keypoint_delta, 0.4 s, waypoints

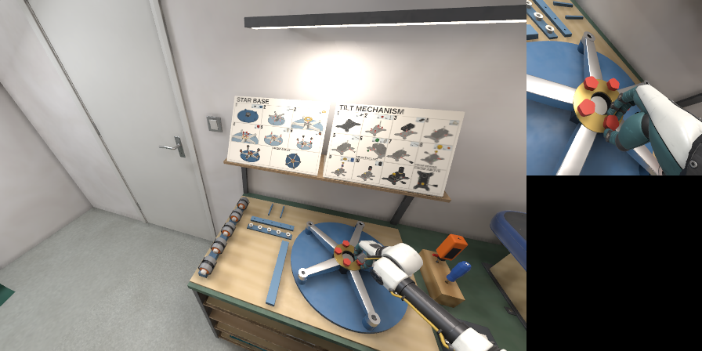R 384 702 399, -1 100 0, 0 0 100, 21, tips 14 29 124, 24 65 125, 6 65 125, -10 42 57, -22 41 51. Base. Head -13 35. Camera 817, 0 58 82, 100 0 0

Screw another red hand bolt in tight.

R499500500484501525519500477t503516495i499492498m500493498r500501499l500500500 B500500500
